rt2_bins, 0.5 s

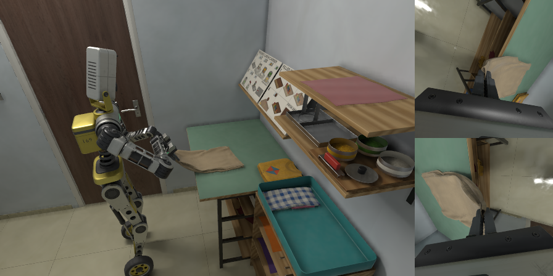R 393 -41 878, 53 1 -85, -85 -2 -53, 5. L 382 92 879, 53 0 -85, 85 1 53, 4. Base. Camera 181 -1308 1826, 27 80 -53, 93 -35 -5

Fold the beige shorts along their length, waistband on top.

0 114 137 157 128 160 128 255 114 138 157 128 159 129 255 128 128 128
